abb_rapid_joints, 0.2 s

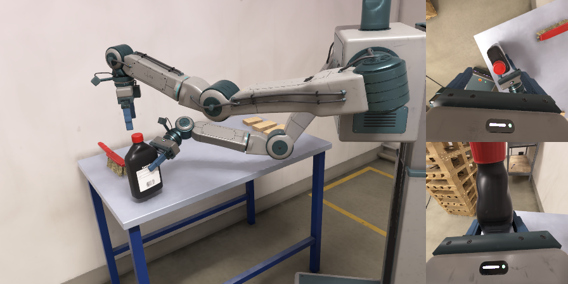R joints 34 -9 70 48 -65 -60, 776 7 127, 50 78 -38, 84 -54 0, 57. L joints 77 -17 35 -4 -112 -145, 793 32 304, 0 0 -100, 34 -94 0, 110. Torso joints 713. Camera 251 1084 680, 23 -90 -38, -97 -22 -7
T_ROB_R: MoveAbsJ [34.2,-8.9,70.2,48.4,-64.6,-60.3], vmax, fine, tool0;
T_ROB_R: g_MoveTo 57.2;
T_ROB_L: MoveAbsJ [77.5,-16.9,34.5,-4.0,-112.3,-145.2], vmax, fine, tool0;
T_ROB_L: g_MoveTo 110.0;
Set_torso [713.4];

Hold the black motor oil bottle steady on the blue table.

T_ROB_R: MoveAbsJ [36.7,-8.8,66.3,50.6,-65.0,-62.9], vmax, fine, tool0;
T_ROB_R: g_MoveTo 47.2;
T_ROB_L: MoveAbsJ [77.2,-16.9,35.2,-4.1,-112.7,-145.3], vmax, fine, tool0;
